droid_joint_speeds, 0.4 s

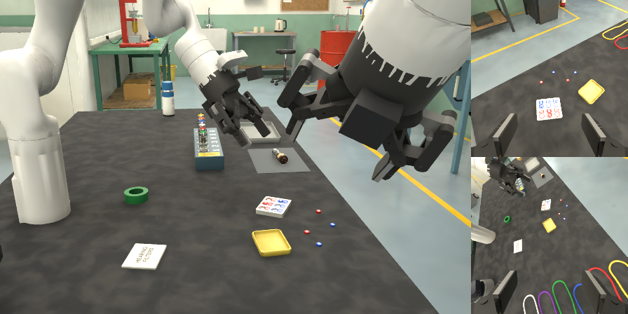R joints -8 20 -7 104 -42 65 79, 458 -151 267, -2 64 -76, 82 -43 -38, 85. L joints 24 30 56 135 -92 60 140, 488 281 154, 49 -42 -76, -65 -76 0, 85. Camera 270 -524 400, 20 92 -33, 98 -22 0

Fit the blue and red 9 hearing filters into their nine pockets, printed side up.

done
